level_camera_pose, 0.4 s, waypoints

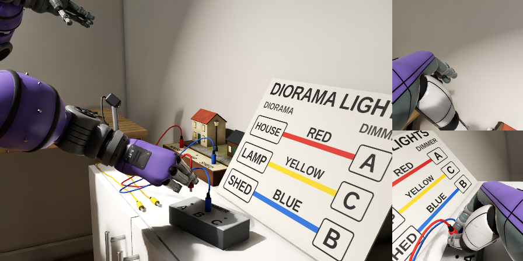R -15 258 742, 58 59 56, 70 -2 -71, 1, tips 15 36 125, 16 57 126, 6 45 63, -11 43 56. L -351 -52 1299, 78 60 -17, -30 13 -94, 96, tips 15 12 123, 21 -106 124, 4 -106 125, -13 -107 122. Base. Camera 1159, 0 22 98, 100 0 0
R496564435558559556570498429001t500500500i500500500m500500500r500500500 L412487575578560483470513406096t500500500i500500500m500500500r500500500 B500500500

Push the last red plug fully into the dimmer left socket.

R497570439558559556570499429000t502511496i502488496
